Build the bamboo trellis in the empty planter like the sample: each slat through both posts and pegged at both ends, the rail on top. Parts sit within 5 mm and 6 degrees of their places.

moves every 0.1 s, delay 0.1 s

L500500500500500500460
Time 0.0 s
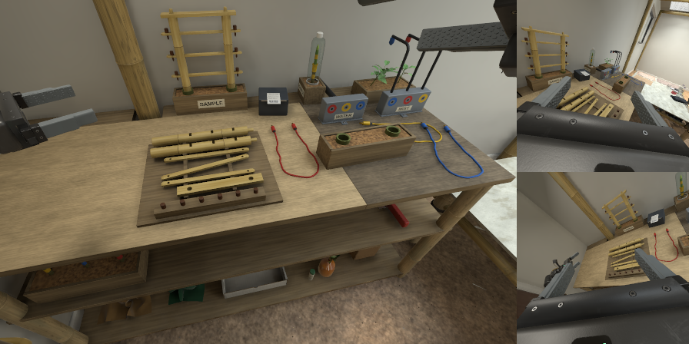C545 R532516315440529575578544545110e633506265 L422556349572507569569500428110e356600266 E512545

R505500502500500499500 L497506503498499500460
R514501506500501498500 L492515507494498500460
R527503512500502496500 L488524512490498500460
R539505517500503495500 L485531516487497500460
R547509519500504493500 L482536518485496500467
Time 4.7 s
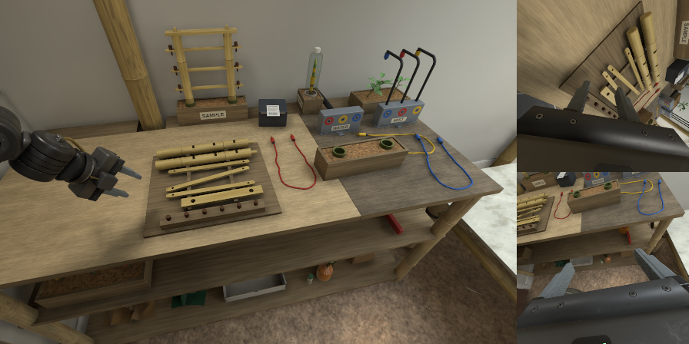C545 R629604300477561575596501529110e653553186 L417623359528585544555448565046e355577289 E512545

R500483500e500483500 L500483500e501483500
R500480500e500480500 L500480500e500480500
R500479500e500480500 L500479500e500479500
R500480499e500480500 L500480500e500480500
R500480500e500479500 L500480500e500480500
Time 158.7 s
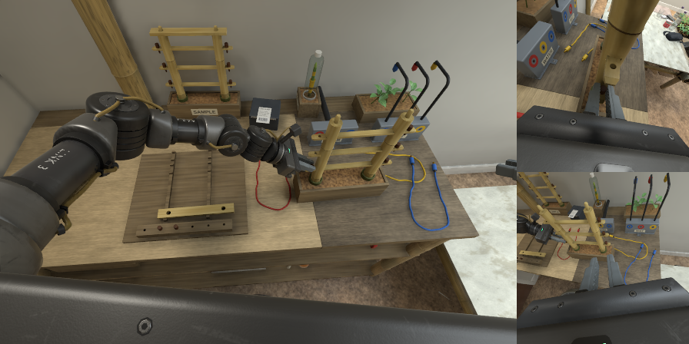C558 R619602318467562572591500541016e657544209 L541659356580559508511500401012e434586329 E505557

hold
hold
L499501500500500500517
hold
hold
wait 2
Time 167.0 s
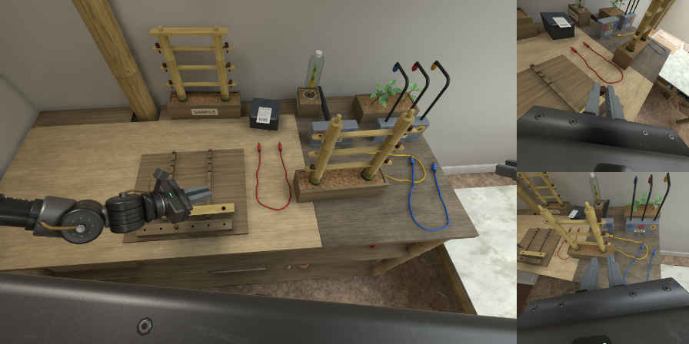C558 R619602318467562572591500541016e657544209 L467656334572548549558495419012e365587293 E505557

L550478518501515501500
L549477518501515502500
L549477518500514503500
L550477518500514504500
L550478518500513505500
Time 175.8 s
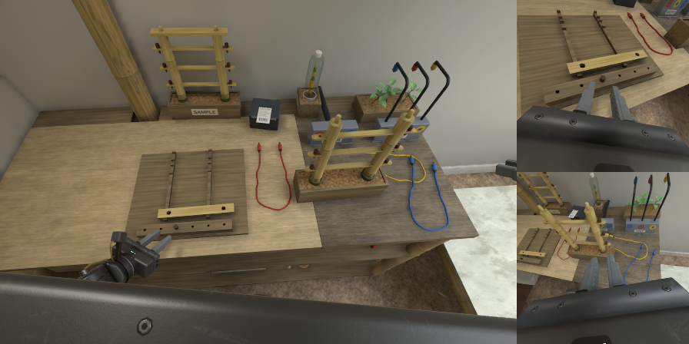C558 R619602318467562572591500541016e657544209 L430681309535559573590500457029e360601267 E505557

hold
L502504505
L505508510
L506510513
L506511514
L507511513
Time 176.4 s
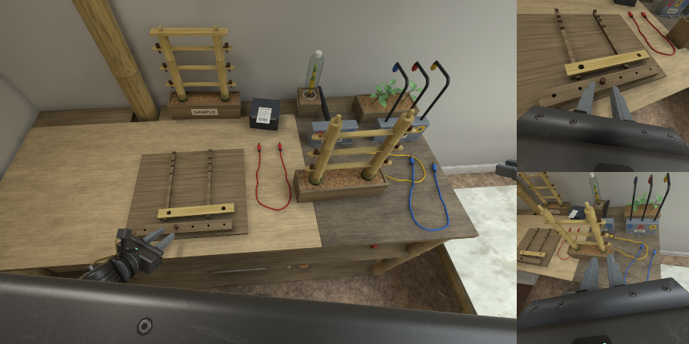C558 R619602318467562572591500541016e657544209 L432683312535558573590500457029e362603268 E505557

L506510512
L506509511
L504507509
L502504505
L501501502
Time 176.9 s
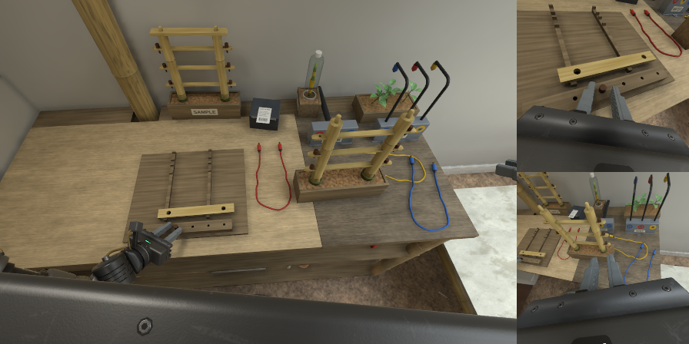C558 R619602318467562572591500541016e657544209 L435688318535558573590500457029e365606272 E505557

hold
L500500500500500500471
hold
hold
hold
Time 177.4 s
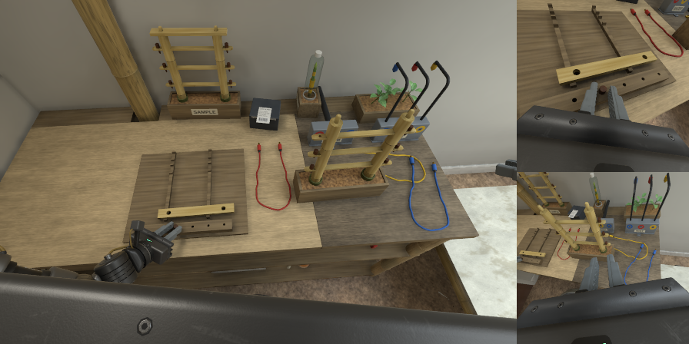C558 R619602318467562572591500541016e657544209 L435689319535559573590500457014e366606272 E505557

hold
hold
L500498499
L500492499
L500485500
L500478500e492487503
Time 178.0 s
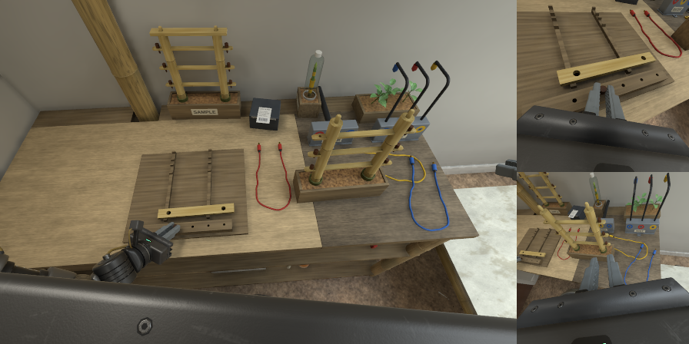C558 R619602318467562572591500541016e657544209 L435687318534559573590500457012e365606272 E505557

L500475500
L500478500
L500484500
L500491500
hold
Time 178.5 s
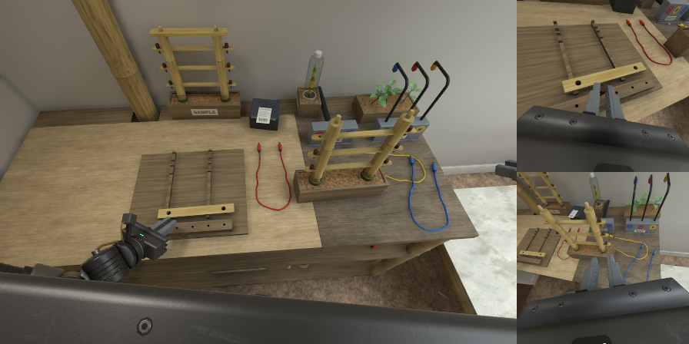C558 R619602318467562572591500541016e657544209 L435677319534559573590500457012e361600272 E505557

hold
hold
L507495503500503500500
L516488507500506500500
L527480512500509500500
L536474516500512500500
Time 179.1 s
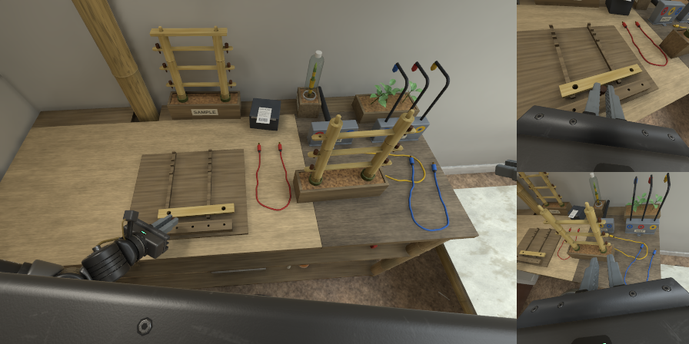C558 R619602318467562572591500541016e658544209 L438674320537558572589500454012e361598274 E505557

L542470518500514500500
L544468518500515500500e507482533
L546467518499516500500
L545467518499516500500
L544467518500515500500
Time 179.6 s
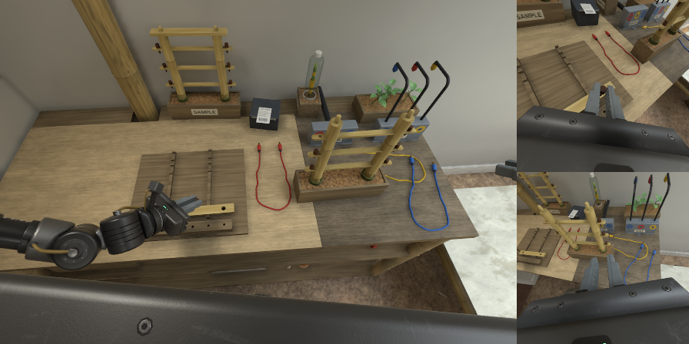C558 R619602318467562572591500541016e657544209 L459659329553558561575500434012e364591288 E505557

L545467518500516500500
L544468518500516500500e523470542
L544467518499515500500e528467543
L544468517499515500500e530467540
L544467518500516500500
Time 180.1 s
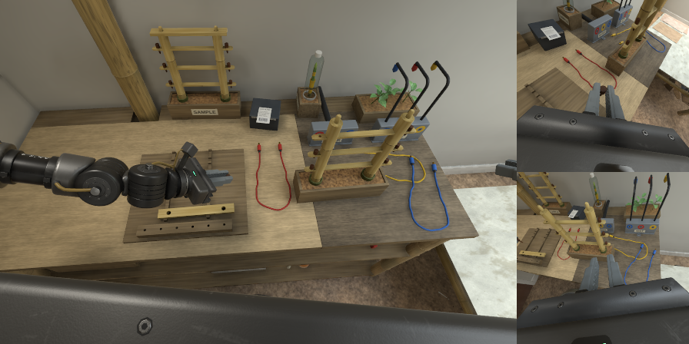C558 R619602318468562572591500541016e657544209 L482642338568558544555500416012e374577308 E505557

L543468517500516500500
L543467517500515500500
L543467517500515500500
L543467517500515500500e540468524
L542468517500515500500e541470521
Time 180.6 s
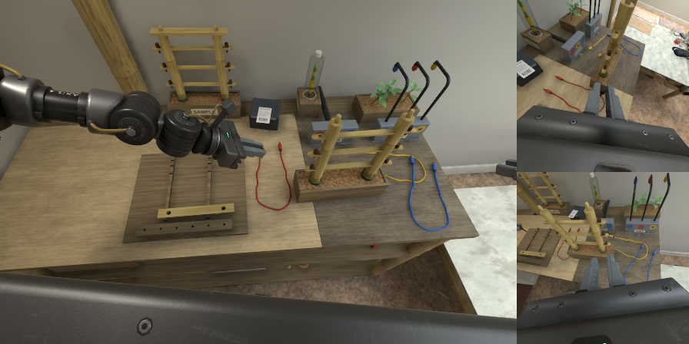C558 R619602318468562572591500541016e657544209 L505625347578558524529500404012e392562325 E505557

L541472515500513500500e540478517
L539482511500509500500
L535492507
L527500504501501500500
L518502502
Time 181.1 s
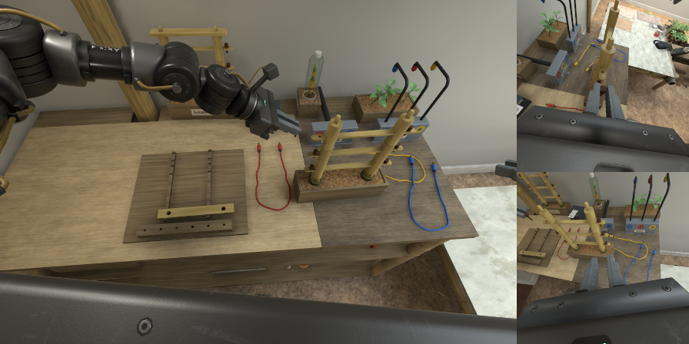C558 R619602318467562572591500541016e657544209 L525614354581559509511500401012e411553333 E505557

L509501501
hold
hold
hold
hold
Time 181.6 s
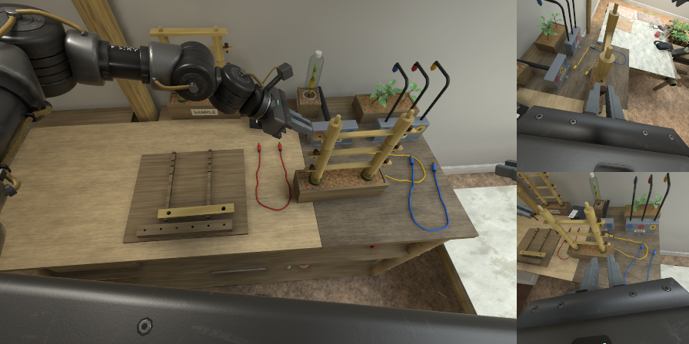C558 R619602318467562572591500541016e657544209 L530615355581559509511501401012e416554334 E505557

hold
hold
L506500501
L513500502
L518501502
L519501502
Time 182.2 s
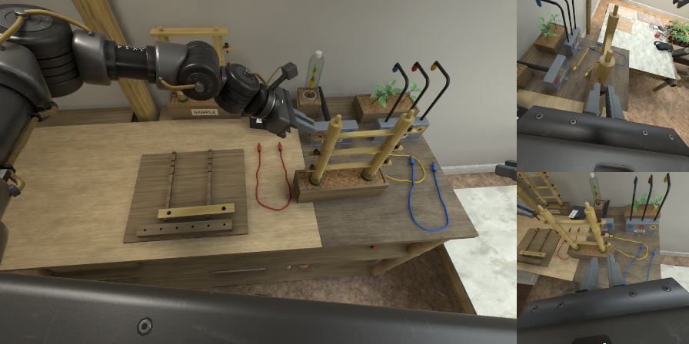C558 R619602318468562572591500541016e658544209 L534615355581559509511501401012e419554335 E505557

L516501501
L510501501
L505502500
L502504500
L501507500
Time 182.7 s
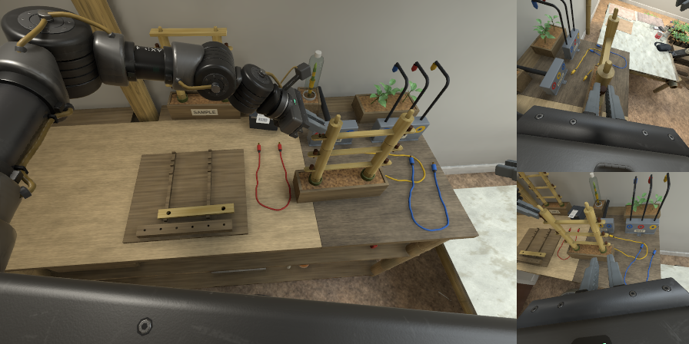C558 R619602318467562572591500541016e657544209 L540616356581559509511501401012e425555336 E505557

L500509500
L500511500
L499515500
L499517500
L500516500
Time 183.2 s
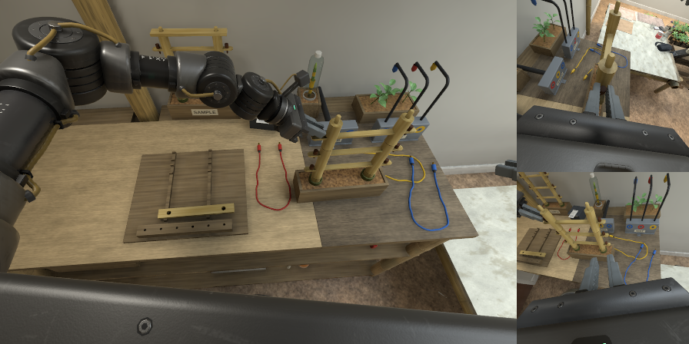C558 R619602318467562572591500541016e657544209 L540620356581558509511501401012e426558336 E505557

L500511500
L500506500
L499502500
L499499500
hold
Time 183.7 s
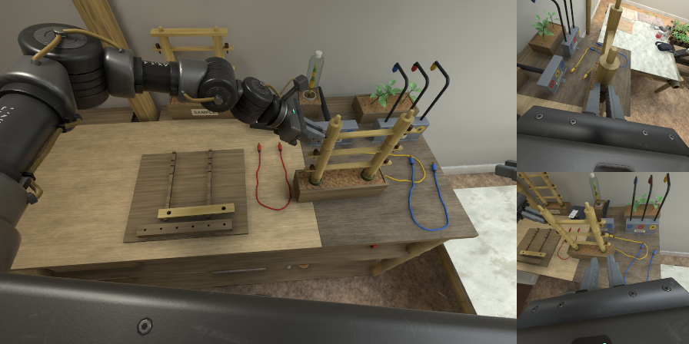C558 R619602318467562572591500541016e657544209 L540622356581558509511501401012e426560336 E505557

L501499500
L501499500
L502499500
hold
hold
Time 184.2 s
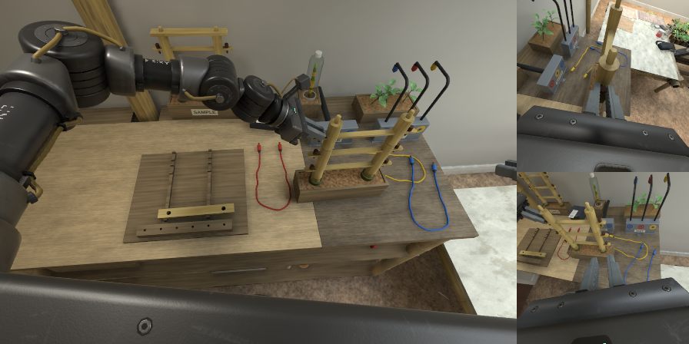C558 R619602318467562572591500541016e657544209 L541622356580559509511501401012e427560335 E505557

hold
L499501500
hold
hold
hold
L500500500500500500517
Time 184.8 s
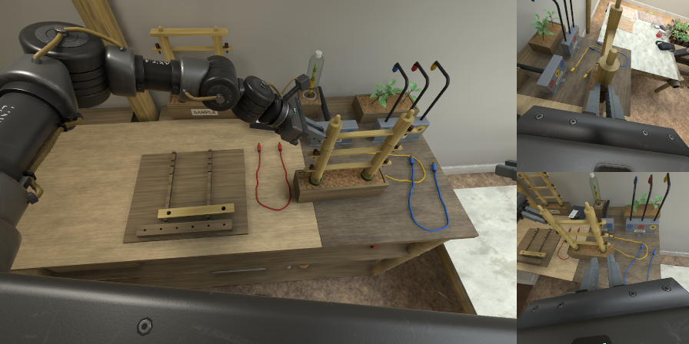C558 R619602318467562572591500541016e657544209 L540622356581559509511501401012e427560335 E505557

hold
hold
hold
L499500500
L491498499
L481497498
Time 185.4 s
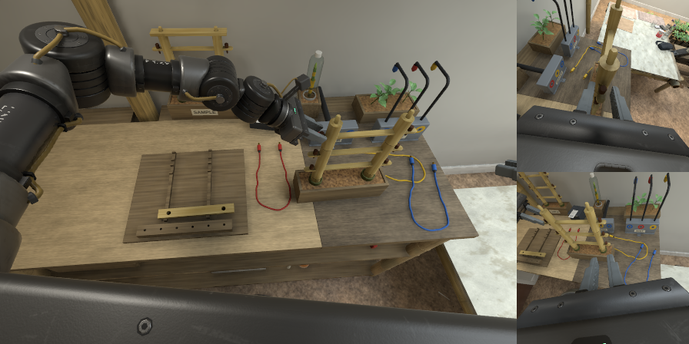C558 R619602318467562572591500541016e657544209 L540622356581559509511501401029e427560335 E505557

L470494497e472490497
L463494496500500500512
L458497495
L457503493
L455512492499500501500
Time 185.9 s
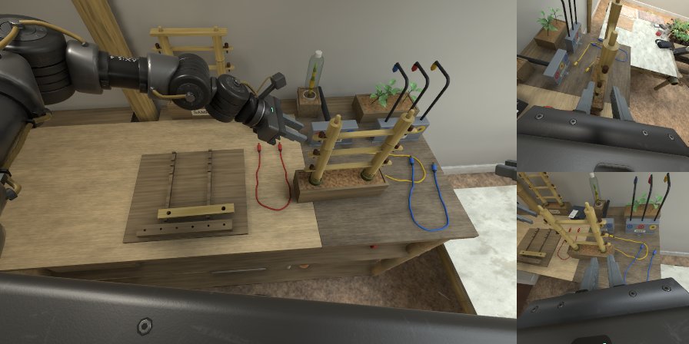C558 R619602318467562572591500541016e657544209 L525620354580559509511501401037e412557333 E505557

L453522490499500502500
L451527489
L451528488500500502500e464511482
L451528488e466508481
L451528488499500502500
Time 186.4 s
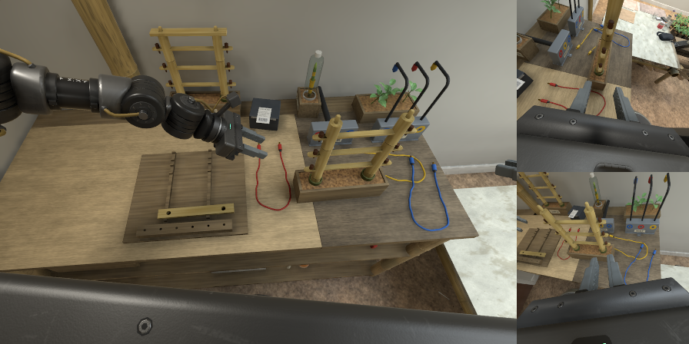C558 R619602318467562572591500541016e657544209 L501630349579561509511501401041e392561325 E505557

L451527489499500502500
L452527489500500502500
L451528489500500503500
L451528488499500503500
L451528489499500503500
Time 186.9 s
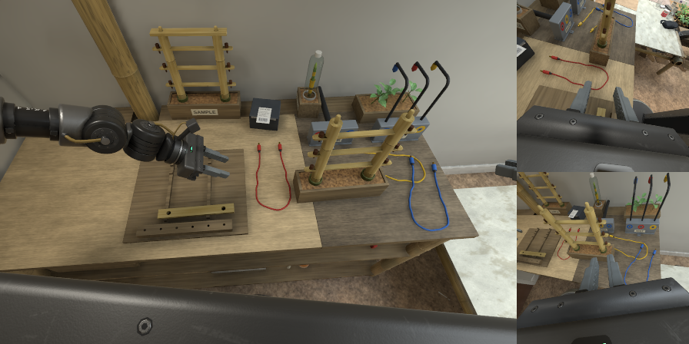C558 R619602318467562572591500541016e657544209 L476645343577564509512500401041e375565313 E505557

L451528489500500503500e479503479
L450528489500501503500e481501480
L451527489500501503500e483503480
L451528489499500503500e482509476
L451528488499500504500
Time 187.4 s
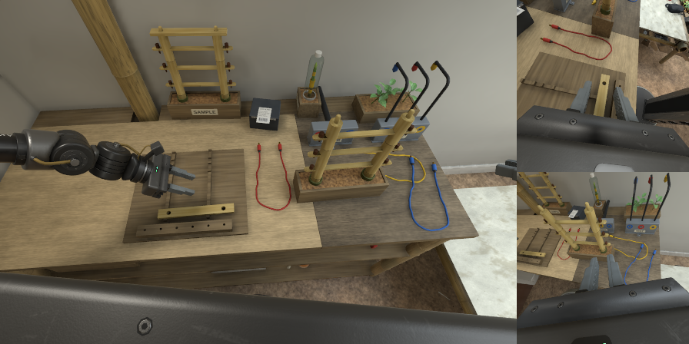C558 R619602318467562572591500541016e657544209 L450659337573567508511500401041e365567302 E505557

L451527488500501504500
L455527490500501504500
L470531493
L488532496
L499528498
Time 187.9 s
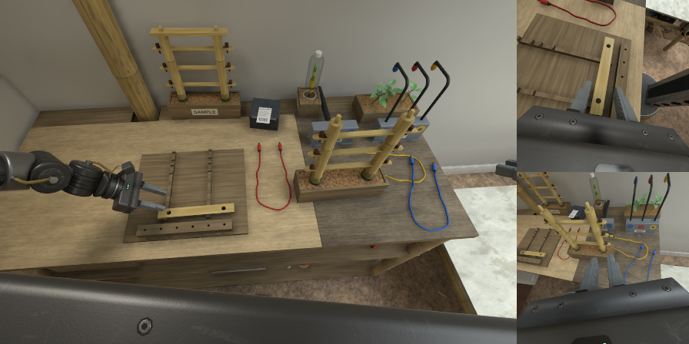C558 R619602318467562572591500541016e658544209 L428673332570571507510500401041e360571294 E505557

L503519501500500501500
L503509501
hold
hold
hold
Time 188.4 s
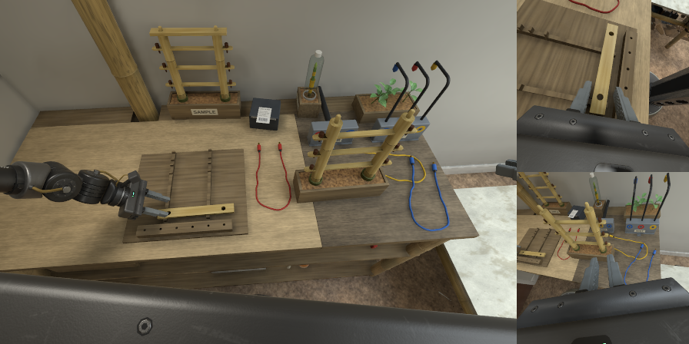C558 R619602318467562572591500541016e657544209 L428682332569572507510500400041e363577295 E505557

hold
L500500500
hold
hold
L506506500
L512513501
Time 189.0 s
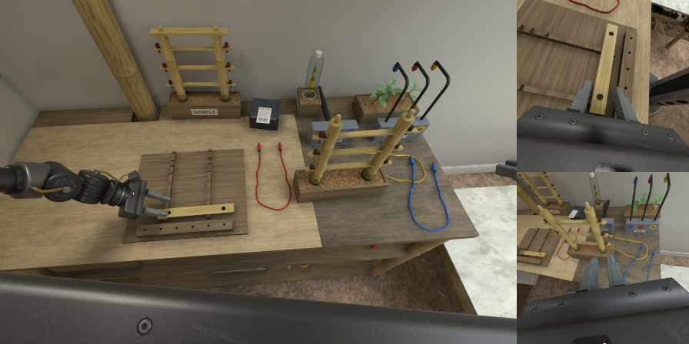C558 R619602318467562572591500541016e657544209 L428682332569572507510500400041e363577295 E505557

L517517501
L517518502
L517517501
L515515501
L512513501
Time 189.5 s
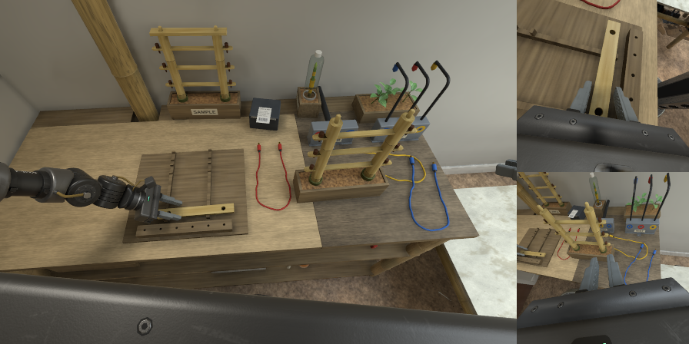C558 R619602318467562572591500541016e657544209 L436691332569572507510500400041e369584299 E505557

L510511501
L506506501
hold
hold
L500500499500500500460
hold
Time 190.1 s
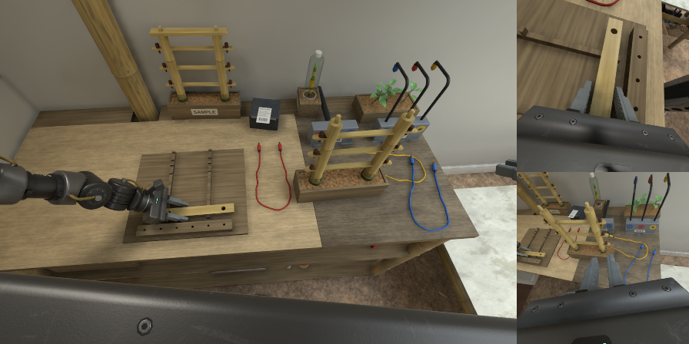C558 R619602318467562572591500541016e657544209 L440694333569572507510500400041e372589300 E505557

hold
hold
L500499500
L500493500
L500486500
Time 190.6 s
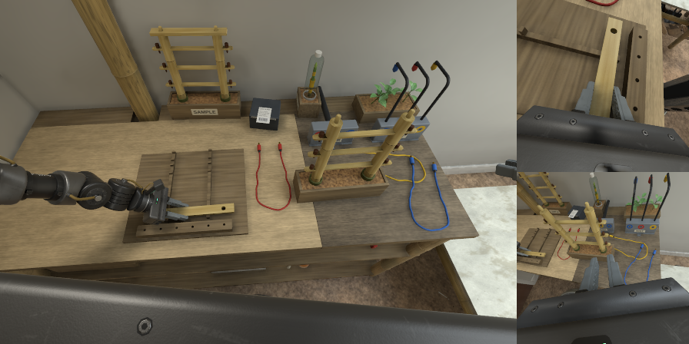C558 R619602318467562572591500541016e657544209 L440694333569572507510500400032e372589300 E505557

L499478500
L500473500
L500472500
L501473500
L500479500
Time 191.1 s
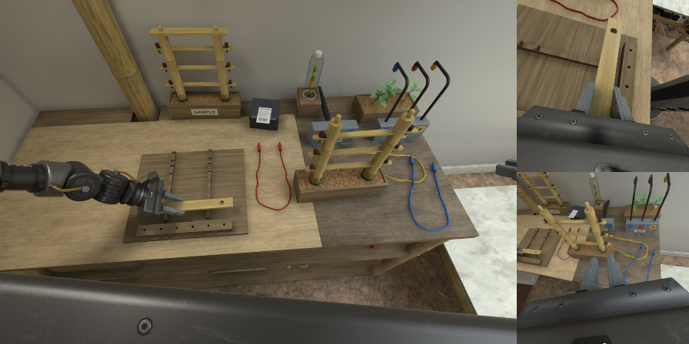C558 R619602318467562572591500541016e657544209 L440682333569572507510500401032e367581299 E505557

L500485500
L500492500
Le501496503
hold
hold
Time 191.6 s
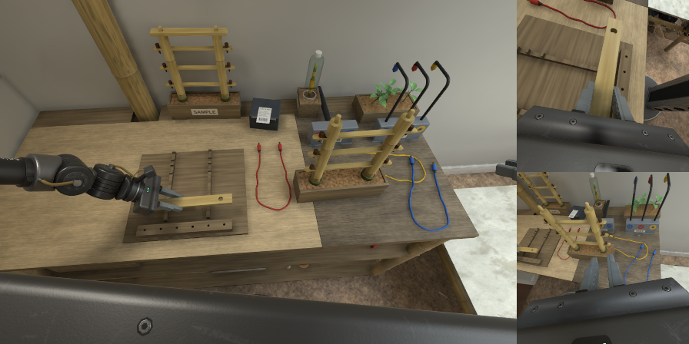C558 R619602318467562572591500541016e657544209 L440677333569572507510500400032e365576299 E505557

hold
L506495505
L513488511
L522480519500501500500
L528475523500501500500
L534470528501501500500
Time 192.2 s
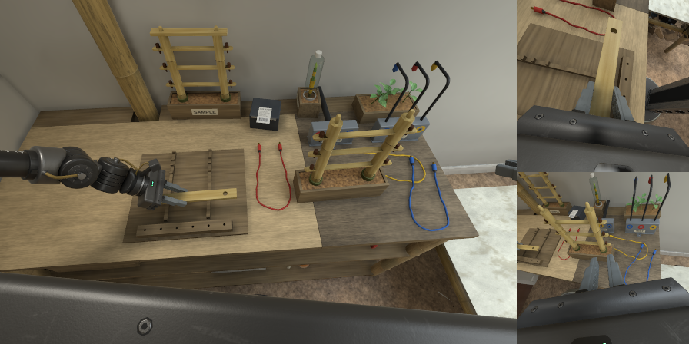C558 R619602318468562572591500541016e658544209 L445673337569572507509500400032e367574302 E505557

L536468528
L537467529501501500500
L537467528
L538467526
L540466525
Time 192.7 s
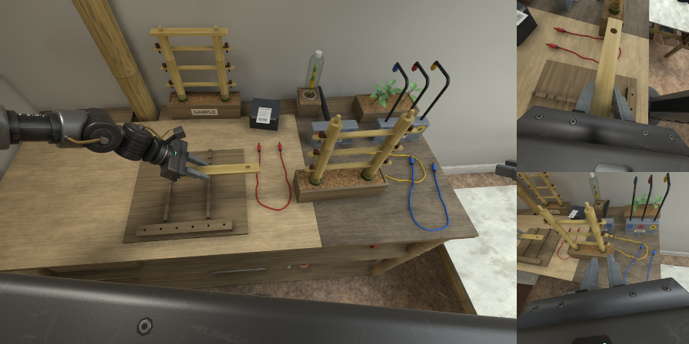C558 R619602318467562572591500541016e657544209 L463657351569572506508501400032e377568313 E505557

L540466523501500500500
L541467521e529482521
L542466519e531481520
L542466517e531482518
L543466516501500499500e532483517
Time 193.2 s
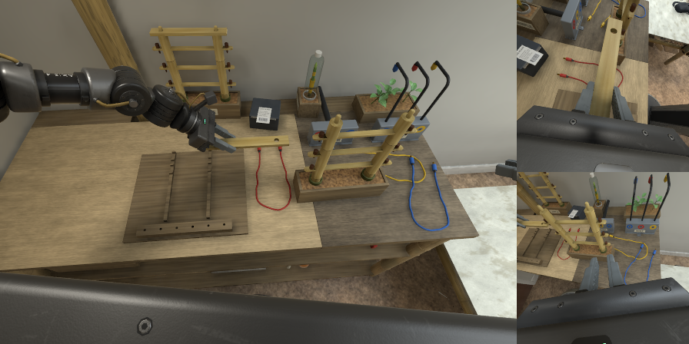C558 R619602318467562572591500541016e657544209 L484639363569572507508502400032e391559324 E505557

L543467514e532485515
L545465511e534484515
L545467508e535483513
L546466506
L547467504
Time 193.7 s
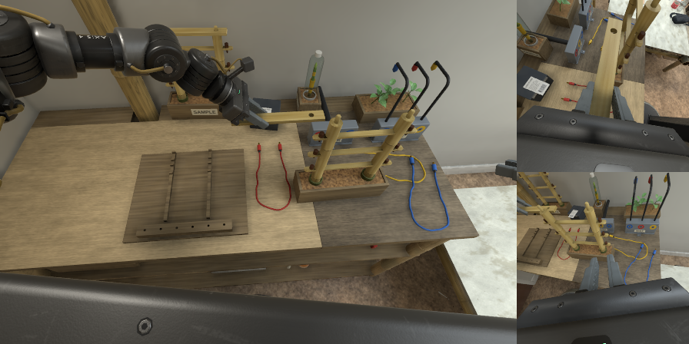C558 R619602318467562572591500541016e657544209 L507622370569572507508503400032e408550332 E505557

L548468500500499500500
L549469497
L548471493500499500500
L548472490500499499500
L548475486499499499500
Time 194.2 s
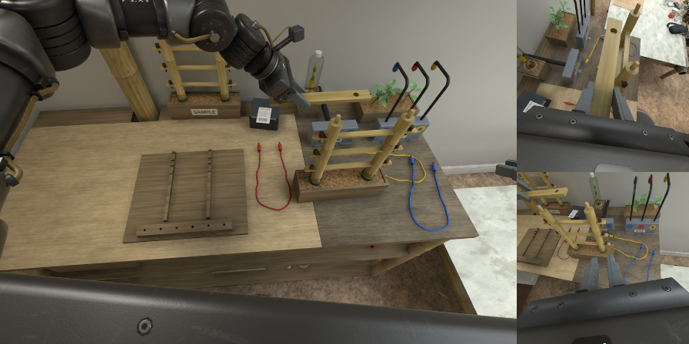C558 R619602318468562572591500541016e657544209 L532606370569572508509503400032e429542336 E505557

L548477483499499500500
L547480480
L545484479499499500500
L532500484
L519516490
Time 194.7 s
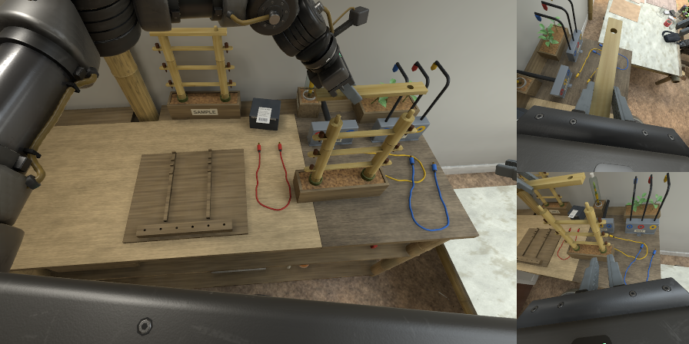C558 R619602318467562572591500541016e657544209 L556595361569572508510501401032e450536334 E505557

L507522496
L501518499
L498510500
hold
hold
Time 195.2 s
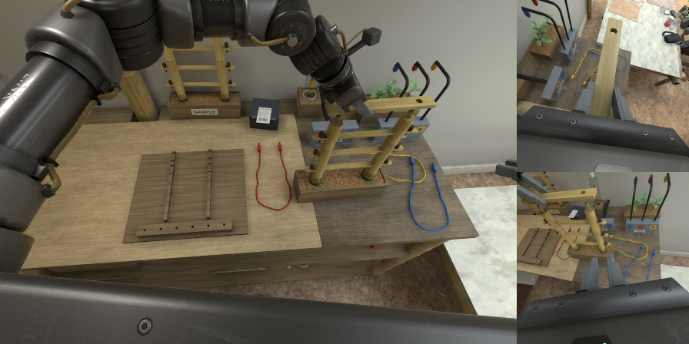C558 R619602318467562572591500541016e658544208 L562603358569572508511500401032e455541334 E505557

hold
hold
hold
hold
hold
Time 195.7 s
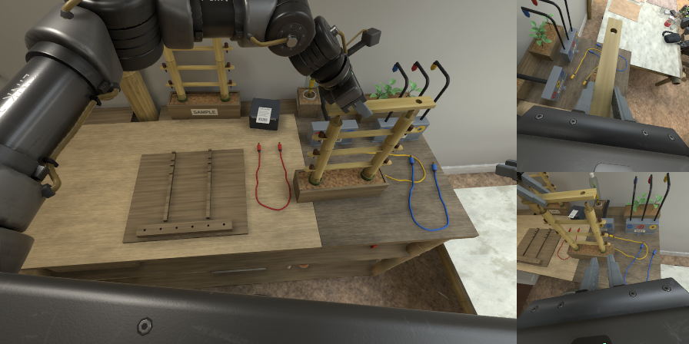C558 R619602318467562572591500541016e657544209 L561603358569572508511500401032e454541334 E505557

hold
L500504500
L500508500
L500510500
L499509500
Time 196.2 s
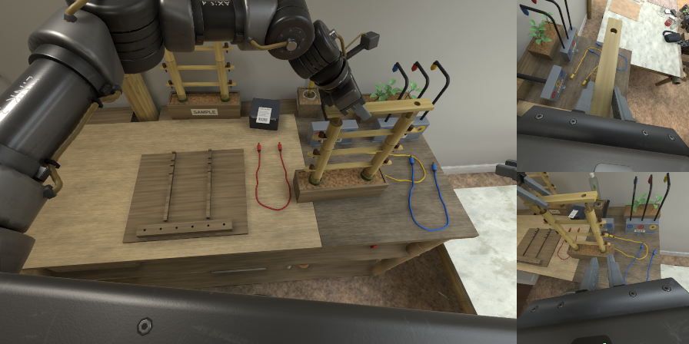C558 R619602318467562572591500541016e657544209 L561605358569572508511500401032e455542334 E505557

L499508500
L500508500
L500509500
L500510499
L499510499
